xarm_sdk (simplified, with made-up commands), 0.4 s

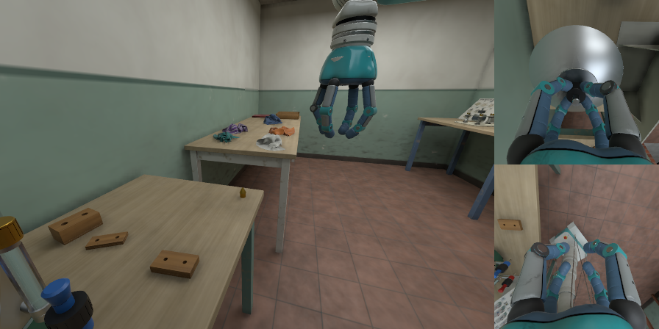R 362 -358 333, -1 1 -100, -99 -15 1, 33, tips 0 -23 123, 23 0 123, 0 23 123, -23 0 123. L 384 543 307, 0 -1 -100, 5 -100 1, 21, tips 0 16 122, 17 0 122, 0 -18 122, -17 0 122. Base. Camera 156 -47 393, 80 -48 -35, -51 -86 0
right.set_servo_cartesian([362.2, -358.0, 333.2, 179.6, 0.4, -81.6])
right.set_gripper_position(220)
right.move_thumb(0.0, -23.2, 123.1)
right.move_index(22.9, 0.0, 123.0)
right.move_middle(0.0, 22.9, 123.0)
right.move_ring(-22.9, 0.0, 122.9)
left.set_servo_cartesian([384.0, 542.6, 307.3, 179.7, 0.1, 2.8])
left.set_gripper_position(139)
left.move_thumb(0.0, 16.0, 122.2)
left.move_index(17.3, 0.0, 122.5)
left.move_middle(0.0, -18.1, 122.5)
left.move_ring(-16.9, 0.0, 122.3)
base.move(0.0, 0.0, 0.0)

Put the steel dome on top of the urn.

right.set_servo_cartesian([362.3, -358.2, 333.1, 179.6, 0.4, -81.6])
right.move_thumb(0.0, -23.7, 123.3)
right.move_index(22.6, 0.0, 123.0)
right.move_middle(0.0, 22.8, 123.1)
right.move_ring(-23.0, 0.0, 122.8)
left.set_servo_cartesian([419.7, 456.5, 378.2, 179.5, 0.3, 3.7])
left.set_gripper_position(40)
left.move_thumb(0.0, -11.8, 102.3)
left.move_index(-20.4, 0.0, 90.6)
left.move_middle(0.0, 20.8, 90.6)
left.move_ring(20.0, 0.0, 91.4)
base.move(-0.1, 0.0, 0.0)
